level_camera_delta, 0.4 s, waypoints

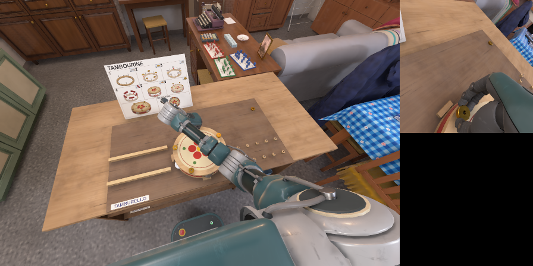R -39 643 443, 0 100 0, 85 0 53, 17, tips 15 31 124, 24 62 126, 6 63 125, -10 43 56, -22 42 51. Base. Camera 722, 0 84 54, 100 0 0

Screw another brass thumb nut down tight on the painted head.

R500499499500488500502t500498500i500502500m500501500r500500500l500500500 B500500500
